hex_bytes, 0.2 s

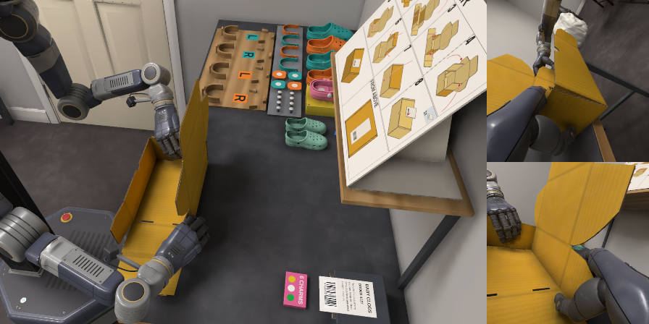R -127 815 510, 9 73 68, 62 -57 53, 37, tips 20 30 123, 20 82 125, 4 81 125, -12 75 122, -28 77 109. L -182 809 779, 40 89 -21, 7 20 98, 4, tips 15 -40 122, 20 -58 124, 3 -60 125, -13 -63 122, -28 -66 110. Base. Camera 1618, 2 73 68, 100 -2 0

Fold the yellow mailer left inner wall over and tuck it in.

7F983A7BF80F8278D66297FD77F80080085D80080184380180088380180087580D800800800800800800FFF800800800800800800800800800800800800800800800800800800
